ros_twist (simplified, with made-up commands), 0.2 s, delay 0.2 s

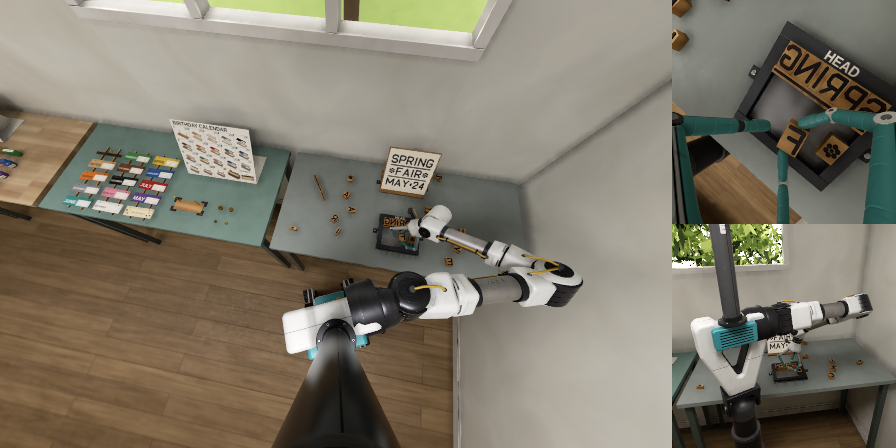R 294 -401 46, 10 29 -95, -33 -90 -30, 43, tips 0 -26 171, 25 13 172, -25 13 172. Base. Camera 29 -25 1122, 36 -8 -93, -24 -97 -1

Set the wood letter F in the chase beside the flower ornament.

twist: {linear: {x: 0.000, y: -0.021, z: -0.007}, angular: {x: 0.01, y: -0.02, z: -0.08}}
gripper: {position: 0.028}
thumb: {thumb_x: 0.000, thumb_y: 0.000, thumb_z: 0.000}
index: {index_x: 0.000, index_y: 0.000, index_z: 0.000}
middle: {middle_x: 0.000, middle_y: 0.000, middle_z: 0.000}
cmd_vel: {linear: {x: 0.000, y: 0.000}, angular: {z: 0.00}}
